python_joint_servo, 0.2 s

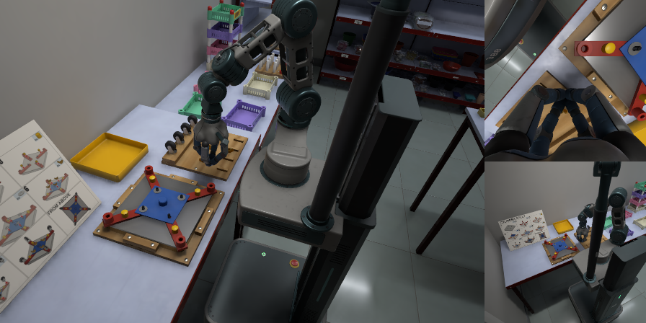R joints 84 -121 7 131 0 42 37, 307 5 78, 0 -1 -100, 100 0 0, 4, tips 0 -11 158, 12 0 158, 0 11 158, -11 0 159. Torso joints 594. Base. Camera 23 777 754, 17 -75 -63, -95 -29 9
arm.servo_j([1.467, -2.108, 0.130, 2.282, 0.005, 0.734, 0.641])
arm.gripper.move(0.004)
arm.move_thumb(0.000, -0.011, 0.158)
arm.move_index(0.012, 0.000, 0.158)
arm.move_middle(0.000, 0.011, 0.158)
arm.move_ring(-0.011, 0.000, 0.159)
torso.move(0.594)
base.move(0.000, 0.000, 0.000)

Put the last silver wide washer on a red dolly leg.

arm.servo_j([1.233, -2.079, 0.179, 2.209, -0.002, 0.752, 0.852])
arm.gripper.move(0.000)
arm.move_thumb(0.000, 0.024, 0.129)
arm.move_index(-0.038, 0.000, 0.109)
arm.move_middle(0.000, -0.038, 0.109)
arm.move_ring(0.039, 0.000, 0.109)
